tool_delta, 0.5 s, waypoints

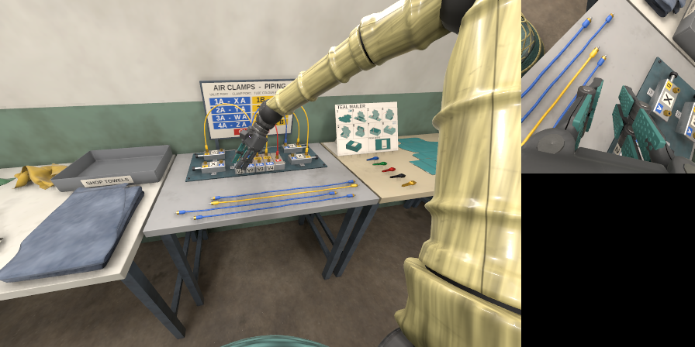R -84 364 608, -53 84 -10, -47 -18 86, 27. Base. Head -18 34. Camera 510, 0 57 82, 100 0 0

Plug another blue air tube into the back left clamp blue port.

R538476604488553538500 B500500500
